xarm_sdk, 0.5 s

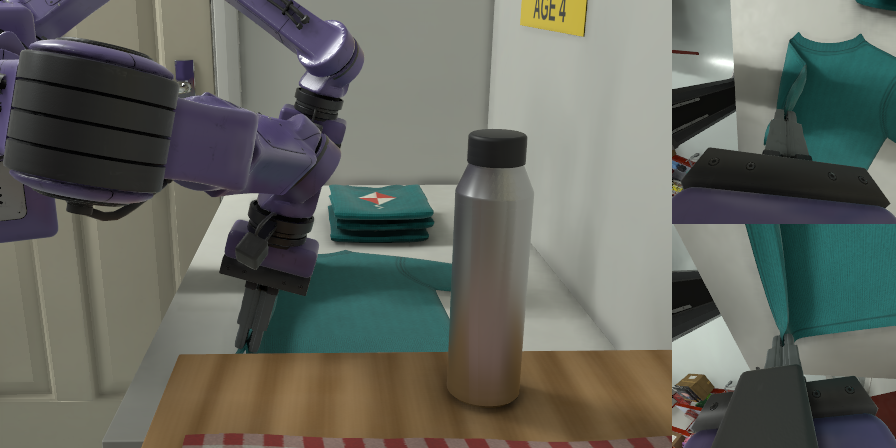R 311 -264 56, -24 11 -96, 87 -41 -27, 4. L 465 10 137, -24 12 -96, 87 -41 -27, 4. Base. Camera 103 -1005 425, 37 88 -30, 92 -39 0
right.set_servo_cartesian([311.4, -263.7, 56.3, -164.4, 0.0, 64.7])
right.set_gripper_position(38)
left.set_servo_cartesian([464.9, 9.5, 137.0, -164.4, -0.1, 64.9])
left.set_gripper_position(33)
base.move(0.0, 0.0, 0.0)

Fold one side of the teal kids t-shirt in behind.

right.set_servo_cartesian([303.7, -230.1, 56.8, -164.4, 0.1, 70.4])
right.set_gripper_position(0)
left.set_servo_cartesian([428.4, 57.5, 137.6, -164.3, 0.1, 70.8])
left.set_gripper_position(0)
base.move(27.3, -1.2, -5.1)
